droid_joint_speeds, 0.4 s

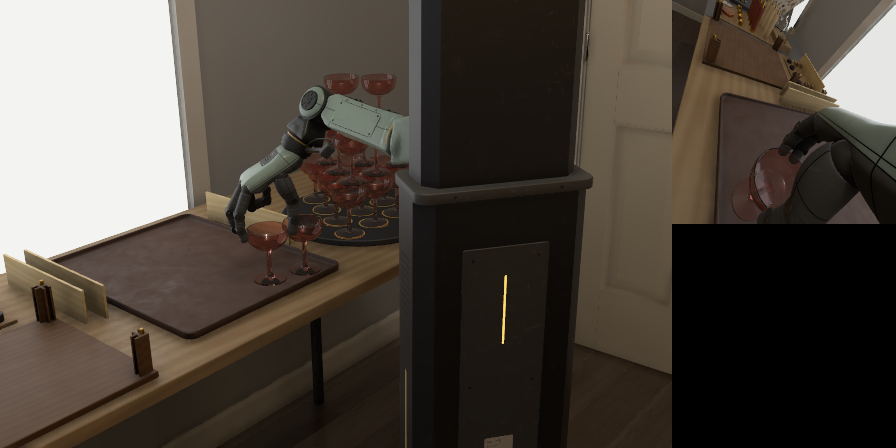R joints -27 -7 102 33 -78 -65, 355 272 904, 0 0 -100, 0 100 0, 75, tips 20 8 149, 31 103 150, 8 103 150, -13 50 71. Torso joints 839. Camera -1223 453 1509, 92 -19 -35, -21 -98 -3

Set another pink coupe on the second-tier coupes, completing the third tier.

[0.00, 0.01, 0.53, -0.08, -0.39, 0.41, 0.47, 0.000, 0.000, 0.000, 0.000, 0.000, 0.000, 0.000, 0.000, 0.000, 0.000, 0.002, -0.006, 0.000]
